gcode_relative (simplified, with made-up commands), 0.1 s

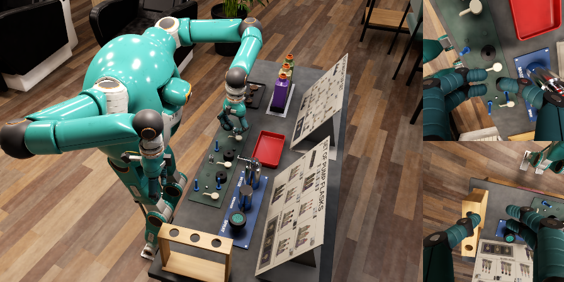R 269 -434 1092, 0 -1 -100, -26 97 0, 36, tips 0 -27 145, 12 26 147, -12 26 147. L 369 1 972, 0 0 -100, 92 -38 -1, 15, tips 0 16 130, 12 -16 131, -12 -16 130. Base. Camera 605 -985 1866, -23 69 -69, 95 31 0

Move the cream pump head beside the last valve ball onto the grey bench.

T1 G91 G1 X0.0 Y0.0 Z0.0 A0.0 B0.0 C0.0 S35.9
T2 G91 G1 X-5.7 Y-22.9 Z-2.2 A-0.2 B0.0 C0.7 S15.3
